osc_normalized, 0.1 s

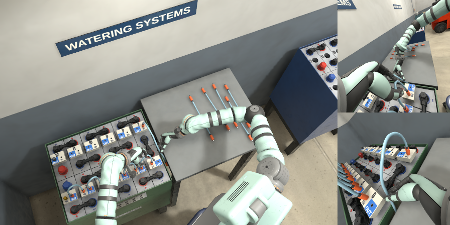R 522 -83 895, -26 86 -44, 88 2 -48, 0, tips 16 33 106, 20 47 107, 6 37 56. L 514 38 1042, -33 -17 -93, -31 95 -7, 14, tips 12 -21 104, 13 -58 106, 6 -37 63. Base. Camera 162 314 2394, 28 -34 -90, -75 -66 2

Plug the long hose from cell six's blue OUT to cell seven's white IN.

[0.002, -0.001, 0.017, 0.000, 0.000, 0.000, 1.00, 0.000, 0.000, 0.000, 0.000, 0.000, 0.000, 0.000, 0.000, 0.000, 0.000, 0.000, 0.000, 0.000, 0.000, 0.000, 0.65, 0.000, 0.000, 0.000, 0.000, 0.000, 0.000, 0.000, 0.000, 0.000, 0.000, 0.000, 0.000]
